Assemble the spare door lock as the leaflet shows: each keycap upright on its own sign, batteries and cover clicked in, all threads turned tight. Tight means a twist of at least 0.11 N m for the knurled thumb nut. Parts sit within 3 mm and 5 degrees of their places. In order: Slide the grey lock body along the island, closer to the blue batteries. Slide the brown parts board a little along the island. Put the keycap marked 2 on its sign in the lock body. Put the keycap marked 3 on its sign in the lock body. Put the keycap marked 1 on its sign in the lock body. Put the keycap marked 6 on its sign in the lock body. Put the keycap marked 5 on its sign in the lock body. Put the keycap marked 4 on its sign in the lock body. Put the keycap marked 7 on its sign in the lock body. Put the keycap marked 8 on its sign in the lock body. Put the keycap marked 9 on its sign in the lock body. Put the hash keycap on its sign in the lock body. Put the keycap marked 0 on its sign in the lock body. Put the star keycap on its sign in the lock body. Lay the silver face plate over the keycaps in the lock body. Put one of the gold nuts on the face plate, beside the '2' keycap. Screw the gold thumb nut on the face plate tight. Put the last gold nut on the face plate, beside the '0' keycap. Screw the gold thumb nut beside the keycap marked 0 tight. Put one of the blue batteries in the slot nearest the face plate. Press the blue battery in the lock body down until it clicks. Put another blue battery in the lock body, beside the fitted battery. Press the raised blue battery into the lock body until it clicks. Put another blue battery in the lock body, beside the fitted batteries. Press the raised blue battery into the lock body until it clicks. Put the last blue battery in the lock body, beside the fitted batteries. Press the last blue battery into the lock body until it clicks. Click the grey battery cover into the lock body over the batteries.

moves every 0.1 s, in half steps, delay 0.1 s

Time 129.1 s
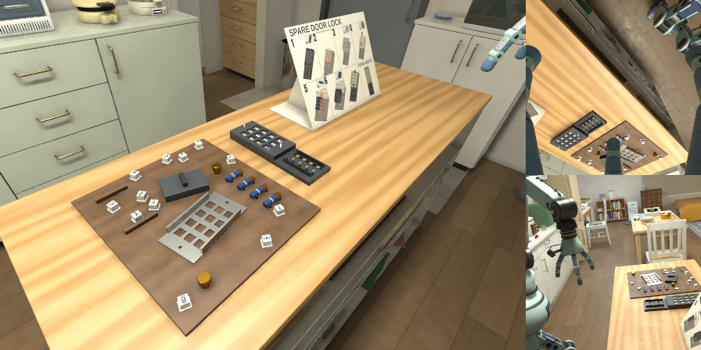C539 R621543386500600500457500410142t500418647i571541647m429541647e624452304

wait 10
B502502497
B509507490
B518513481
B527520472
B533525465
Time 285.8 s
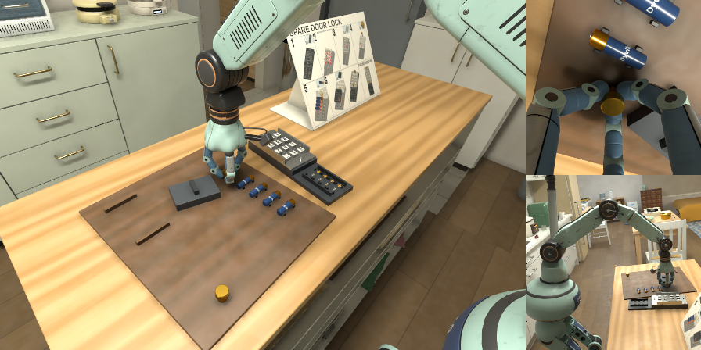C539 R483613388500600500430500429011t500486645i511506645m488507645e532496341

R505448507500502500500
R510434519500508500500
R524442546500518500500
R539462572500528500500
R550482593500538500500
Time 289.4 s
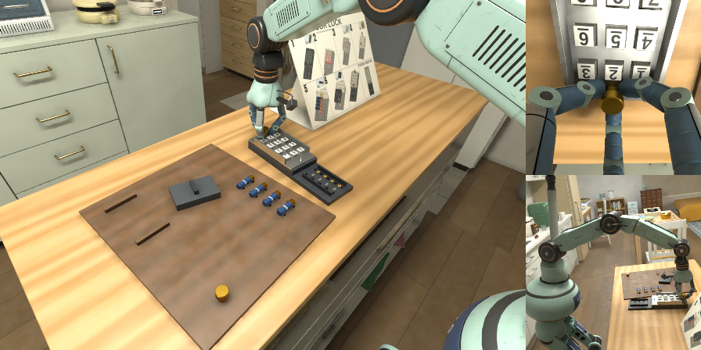C539 R504608429501600501402501478020t500481646i515508646m484509646e544510360

Rt500498500i503502500m498501500
Rt500499500
Ri503502501m499500500
R500496500
R500490500499500502500i503501501
R501486498499494502500
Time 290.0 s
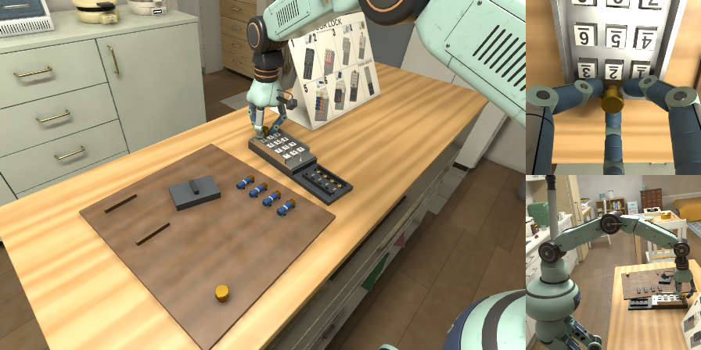C539 R504607429500600501402501478025t500479646i518511646m482510646e544510360

R503488500499482502500i501500500
R500494500498458499500t500499500
R500498500498422499500m499501501
R500500500500398500500
R500500500500392500500t500499501i500500501
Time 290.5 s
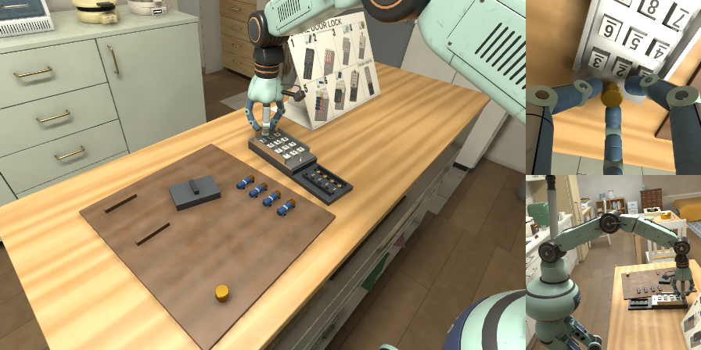C539 R504605429500600500422500438027t500479646i519511646m482511646e545509360

R500500500500392500500
R500500500500390500500
R500500500500400500500
R500500500500416500500
R500500500500444500500t500506500i495497500m504497500
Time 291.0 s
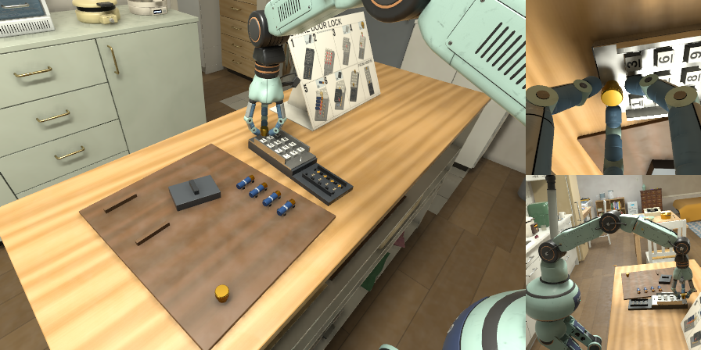C539 R505605429500600500509500400028t500478647i519511647m481511647e545509360

R500500500500476500500
Rt500506500i495497500m504497500
Rt500501499i494497499m505497500
Ri499500499m505498500
Rt500505498i496498498m503499498
Rt500509497i492496496m506497496
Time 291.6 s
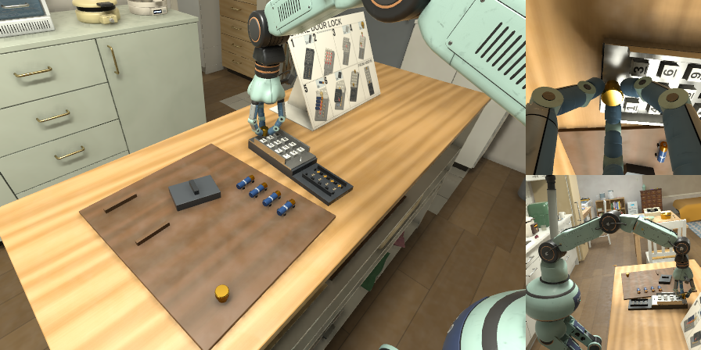C539 R505605429500600500527500404019t500481647i515508647m486508648e545509360

Rt500510496i490495495m507496495
hold
Rt500508497i491494496
Rm508495496
Rt500509497i490493495m509494496
Rt500510496
R500500500500514500500
R500500500500538500500
R500500500500564500500
R502500501500590500500
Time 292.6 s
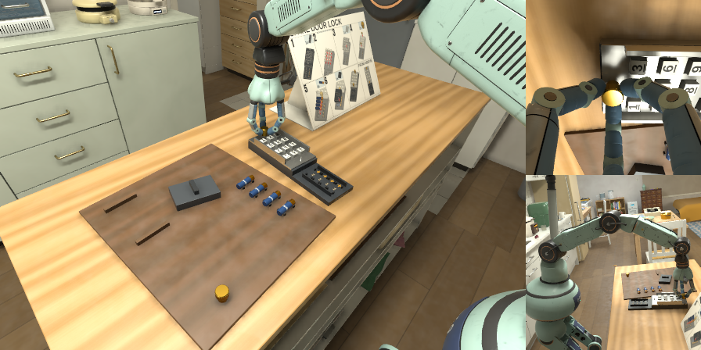C539 R504605429500600500514500401017t500483647i514508647m486508647e545509360

R502500501500602500500i489493494m509493495
R502502501500606500500i489492494m510493494
R502502501500608500500
R502500501500608500500
R502500501500606500500t500510496
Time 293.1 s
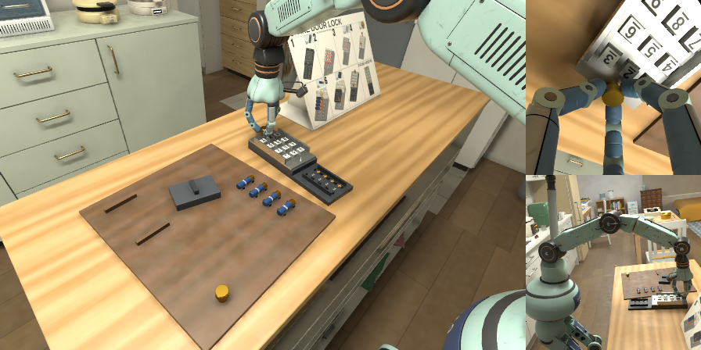C539 R504605429500600500427500432017t500483647i514508647m486508647e545509360

R503500500500608500500
R503500500500608500500
R502502501500608500500
R500502500500606500500
R501500498500606500500
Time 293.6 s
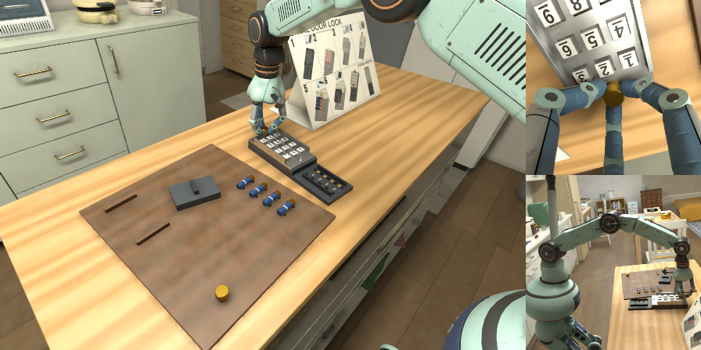C539 R504605429500600500404500528017t500484647i514509647m486509646e545509360

R501500498500606500500
R500502500500608500500
R500502500500606500500
R501500498500608500500
R500502500500608500500
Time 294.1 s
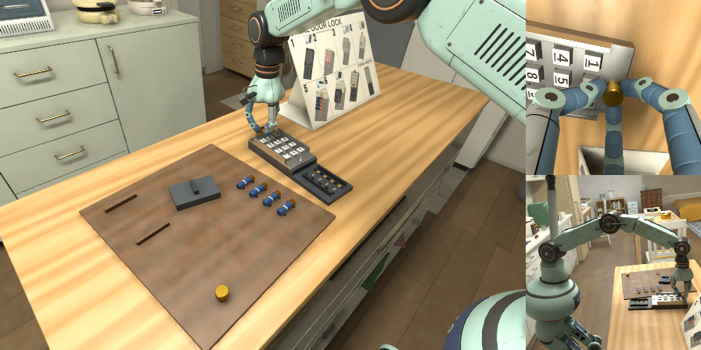C539 R505605429500600500474500596017t500484647i514508647m486509646e545510360

R500502500500608500500i489491493m510491494
R500500500500606500500
R500502500500608500500
R500502500500610500500
R500500500501610498500
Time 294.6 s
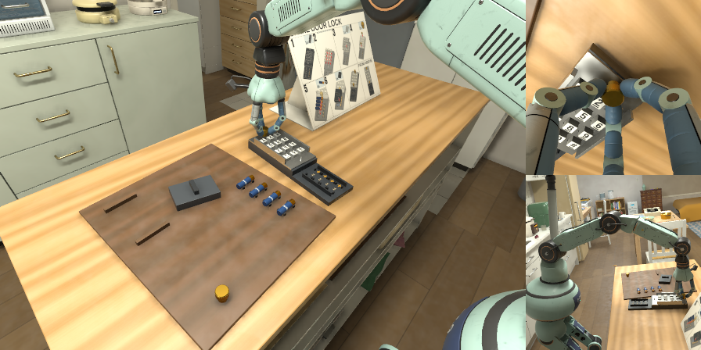C539 R505606429500600499569501573017t500483647i514508647m486508646e545510360

R500502500501608498500
R500502500502606501500
R500500500502608501500
R500502500500610500500
R500502500500596500500t500505498i494496497m505496497
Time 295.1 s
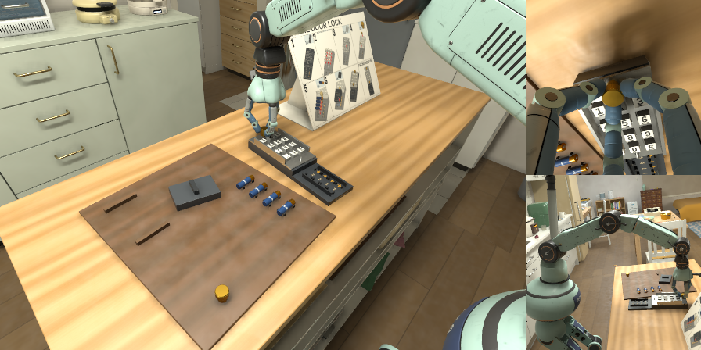C539 R505605429500600500597500477017t500483647i514508647m486508646e545509360

R500502500500578500500t500500499i499500500m501500500
R500502500498534499500t500498500i502501500m498501500
R500502500498480499500t500496500i504502500m496502500
R499500502500434500500t500495500i505503500m495503500
R499500502500404500500i504502500
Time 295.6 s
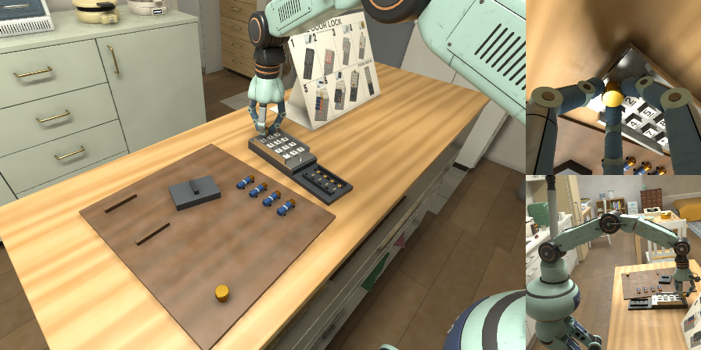C539 R505606429500600499577500437021t500480647i516509647m484509647e545510360

R500500500500388500500t500498499m498501500
R500500500500384500500
R502500501500384500500t500501500
R500500500500384500500t500501500
R500500500500384500500
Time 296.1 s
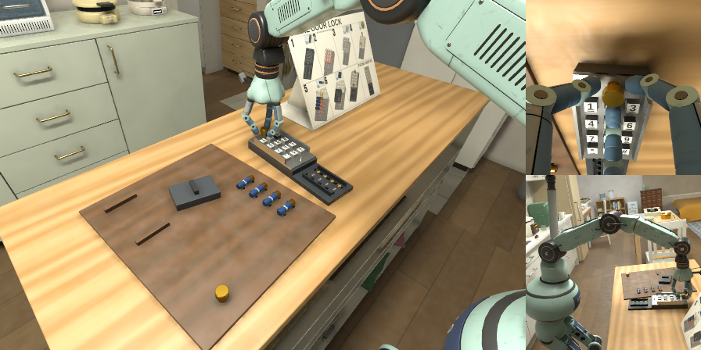C539 R505606429500600500594500534029t500477647i520511647m481511646e545510360

R500500500500382500500
R500498500499382502500
R500498500499384502500
R500500500500382500500
R500500500500384500500
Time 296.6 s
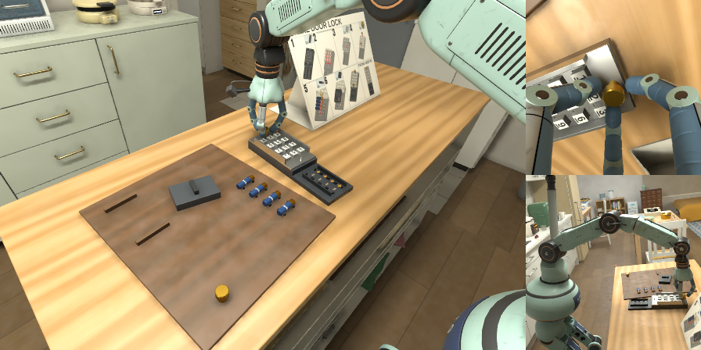C539 R505605429500600500511500599029t500478647i520511647m481511646e545509360

R500500500500384500500
R502500501500382500500
R500500500501382498500
R500500500501386498500
R500500500498382499500
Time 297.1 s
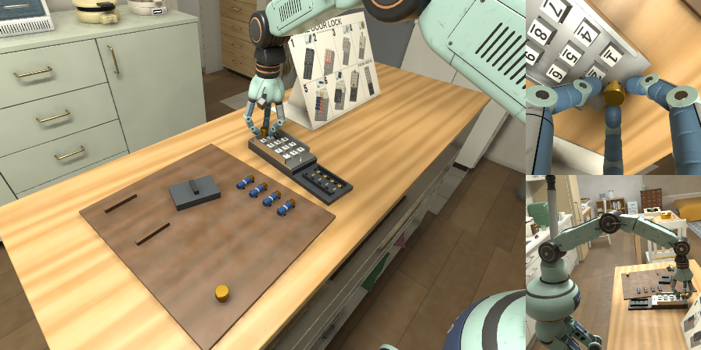C539 R505605429500600500415500553029t500478647i520511647m481511646e545509360

R500500500498384499500
R500500500500382500500
R500500500500382500500
R500500500500386500500
R500500500500382500500
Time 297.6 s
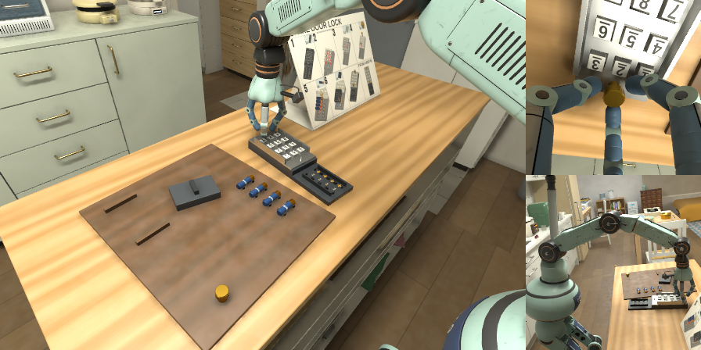C539 R505605429500600500415500447029t500478647i520511647m481511646e545509360

R500500500500382500500
R500500500500382500500
R500500500500396500500t500505500i495497500m504498500
R500500500500418500500
R500500500500446500500t500505500i495497500m504498500
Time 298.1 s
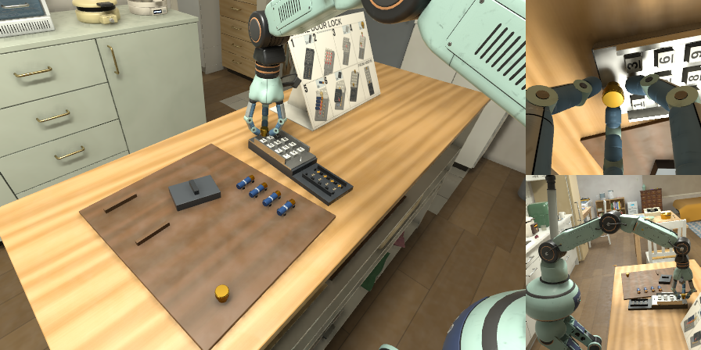C539 R505605429500600500506500400027t500479647i519511647m481511646e545509360

R500500500500478500500t500505500i495497500m504498500
Rt500501500i495497500m501500500
Rt500502499i496498498m503498499
R500500500500500500500t500505497i493496495m507496496
Rt500507496i492495494m509495495
Rt500507497i492496496
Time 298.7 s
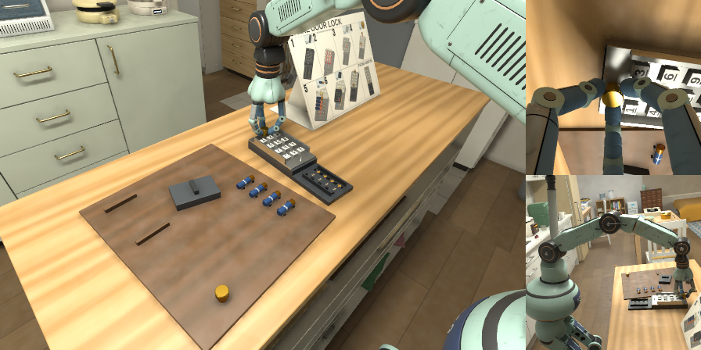C539 R505605429500600500531500405018t500483647i514508647m484509647e545509360

R500498500500514500500m508496496
R500498500500538500500i492495496
R500498500500566500500m508495496
R500498500500590500500
R500498500500602500500t500507497i490495495m508494496
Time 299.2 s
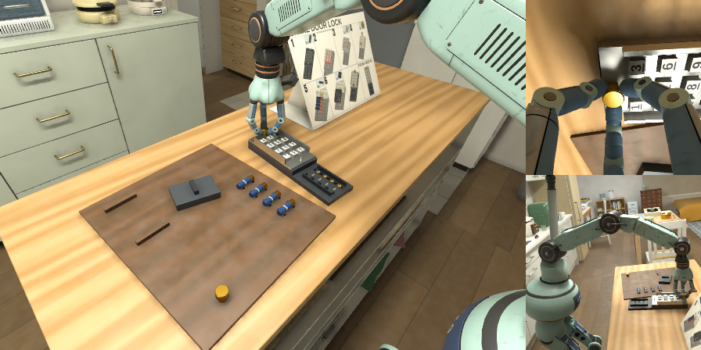C539 R505605429500600500503500400017t500484646i514508647m485509646e545510360

R500498500500608500500t500508496i489495494m509493495
R500498500500608500500i488494494m510493494
R500498500500610500500
R499498502500608500500
R499498502500610500500
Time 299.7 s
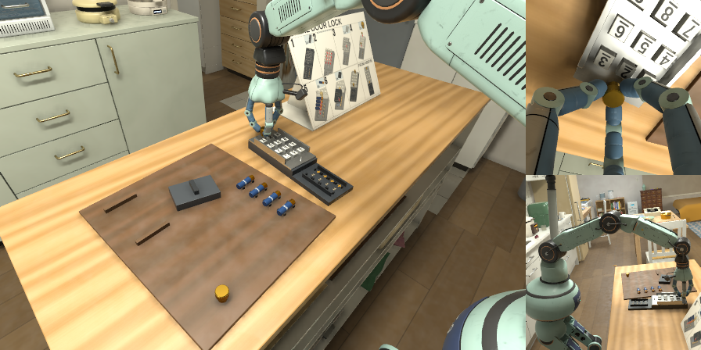C539 R505606429500600500417500444017t500484646i514508647m485509646e545509360

R500498500501606498500
R500498500501608498500
R500498500500610500500
R502498501502608501500
R502498501502608501500i488495494m509492495
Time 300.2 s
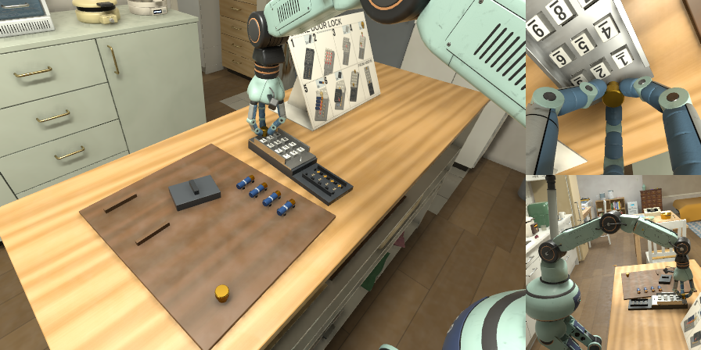C539 R504606429500600500410500544017t500484646i514507647m486509646e545510360

R500498500500610500500
R502498501500608500500
R502498501500610500500
R502498501500608500500
R502498501500608500500
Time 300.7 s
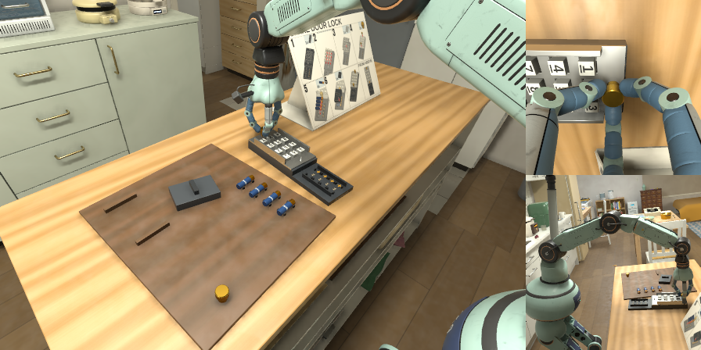C539 R504606429500600500493500600017t500483646i514507647m485508646e545510360

R501498498502608501500
R501498498502610501500
R501498498500608500500
R500498500500608500500
R500498500500608500500
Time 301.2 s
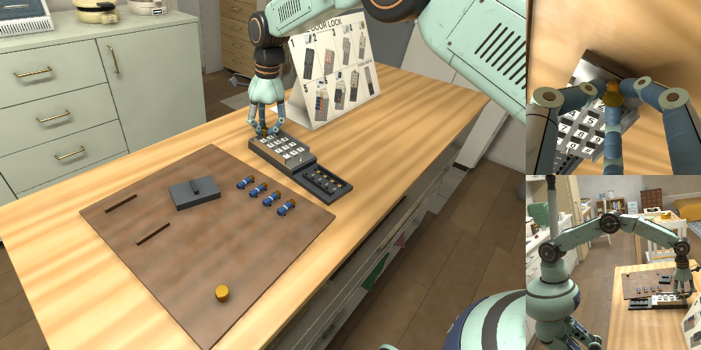C539 R505606430500600500582500557017t500483646i514507646m485508646e545509360

R501498498500610500500
R501498498500610500500
R500498500500608500500
R500498500500596500500t500505498i494498497m505496497
R500498500500576500500t500499500i500499500m501500500
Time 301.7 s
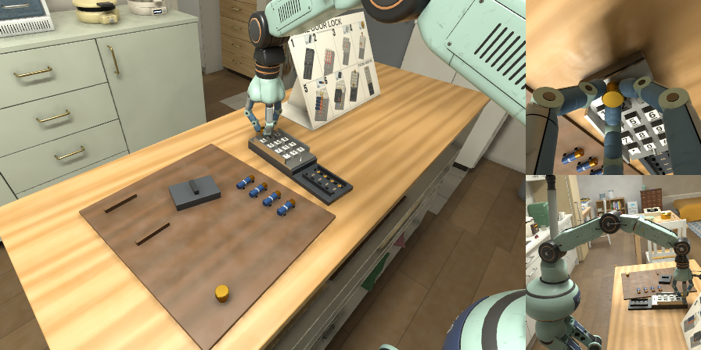C539 R505606430500600500591500458017t500483646i514507646m485508646e545509360

R498498499500536500500t500498500i502501500m498501500
R498498499500482500500t500496500i504502500m496502500
R500498500500434500500
R500500500500402500500m498501500
R500500500500390500500t500499500i502502500
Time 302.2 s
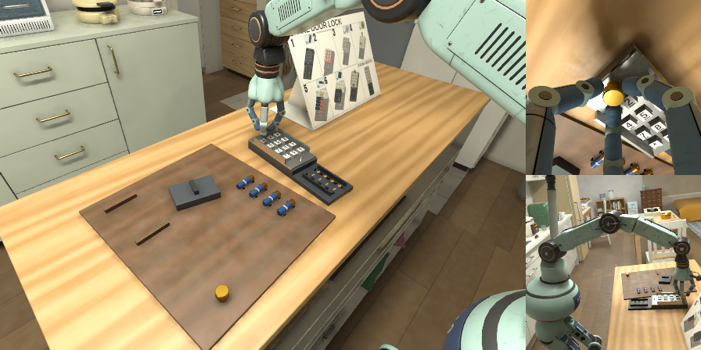C539 R504605429500600500586500450025t500480646i517509647m482510646e545509360

R500500500500386500500t500499500
R500500500500382500500
R500500500500384500500
R500500500500382500500
R500500500500382500500m500501500
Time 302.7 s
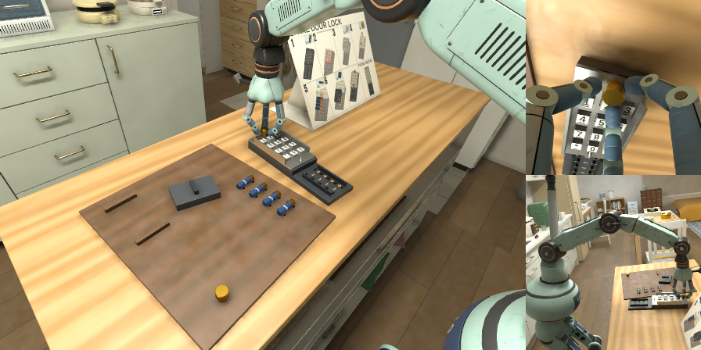C539 R504605429500600500585500553028t500478646i519511647m481511646e545509360

R500500500500384500500
R500500500500384500500
R500500500500384500500
R502500501498384499500
R502500501498382499500
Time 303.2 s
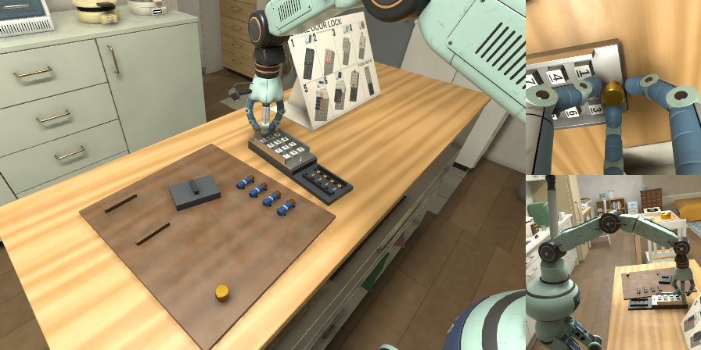C539 R504605429500600500489500599028t500478646i519511647m481511646e545509360

R500500500500382500500
R498500499500384500500
R500500500500382500500
R500500500500382500500
R500498500500382500500
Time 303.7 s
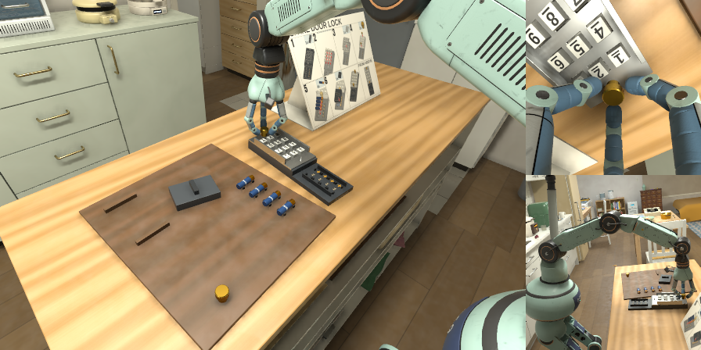C539 R505605429500600500406500534028t500478646i519511647m481511646e545509360

R500500500500386500500
R500500500500384500500
R500500500500382500500
R500500500500384500500
R500500500500384500500
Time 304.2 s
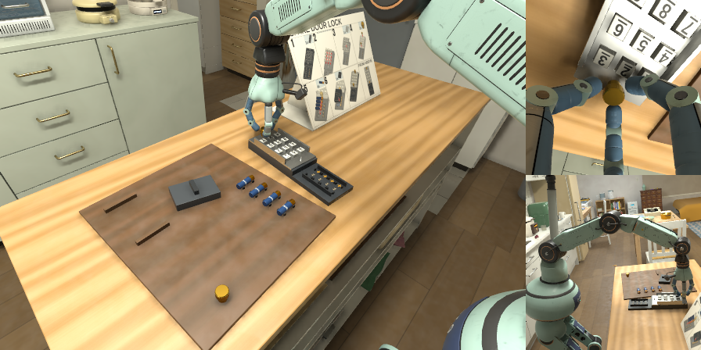C539 R505605429500600500429500430028t500478646i519511647m481511646e545509360

R500500500500384500500
R500500500500394500500t500505500i495497500m504497500
R500500500500416500500
R500500500500444500500t500505500
R500500500500476500500t500505500i495497500m504497500
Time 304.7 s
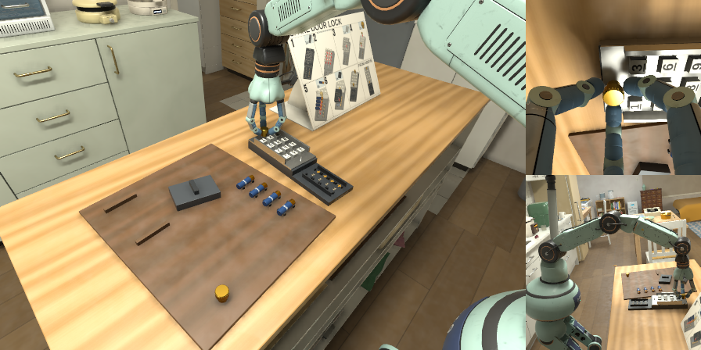C539 R505605429500600499521499402021t500482647i516509647m484510647e545510360

Rt500502499i497498498m503499499
Rt500505497i493496496m507497496
Rt500508496i489493494m511495494
R500500500502514501500t500508496i489493494
R500498500502538501500
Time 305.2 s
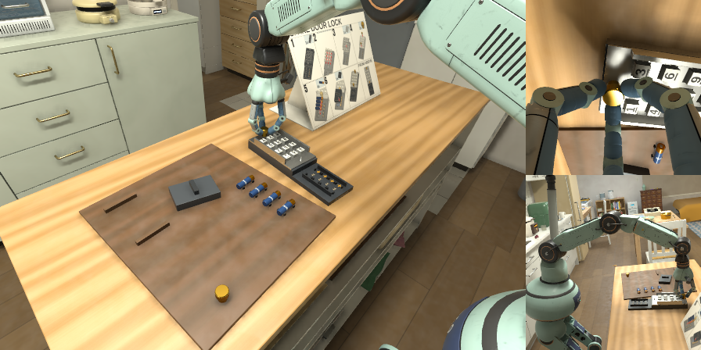C539 R505605429500600499531499405018t500483646i514509646m485508646e545510360

R500498500500566500500m510494495
R500498500500590500500
R501498498500606500500
R501498498500606500500
R500498500500608500500
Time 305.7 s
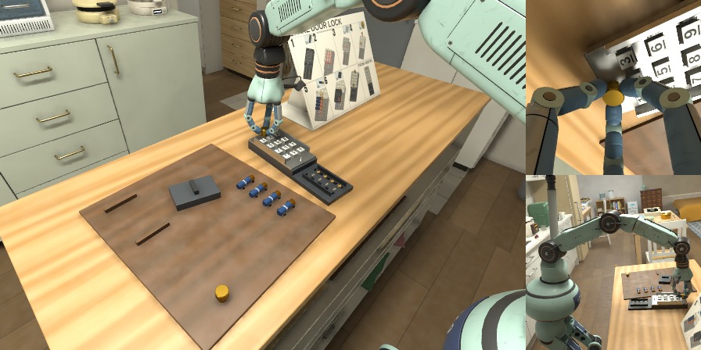C539 R505605429500600500464500407017t500484646i515507646m486509646e545509360

R500498500500608500500
R500498500500608500500
R500498500500608500500
R500498500500610500500i489496495
R502498501500610500500
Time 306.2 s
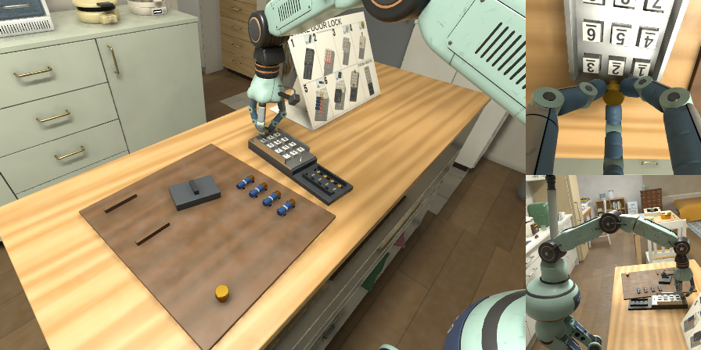C539 R505605429500600500401500483017t500484646i515507646m486509646e545509360

R502498501500606500500
R500500500500608500500
R500500500500608500500
R502498501502608501500
R502498501502610501500
